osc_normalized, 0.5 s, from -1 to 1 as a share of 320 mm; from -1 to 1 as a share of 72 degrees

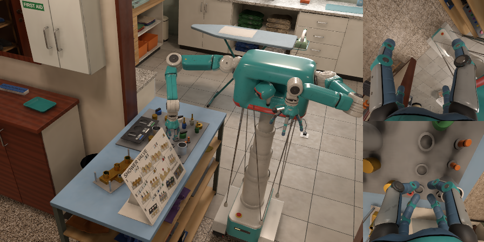R 347 -491 98, 1 -1 -100, 57 82 -1, 26, tips 0 -20 123, 19 0 123, 0 19 123, -19 0 123. L 396 140 391, 0 0 -100, 0 -100 0, 126, tips 0 73 123, 73 0 123, 0 -73 123, -73 0 123. Base. Camera 1909 221 1348, -77 -32 -55, -40 92 2

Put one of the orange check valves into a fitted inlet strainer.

[-0.132, 0.201, -0.070, 0.000, 0.000, 0.000, 0.59, 0.000, 0.000, 0.000, 0.000, 0.000, 0.000, 0.000, 0.000, 0.000, 0.000, 0.000, 0.000, 0.000, 0.000, 0.000, 0.000, 0.000, 0.000, -1.00, 0.000, 0.000, 0.000, 0.000, 0.000, 0.000, 0.000, 0.000, 0.000, 0.000, 0.000, 0.000, 0.000, 0.000, 0.000]
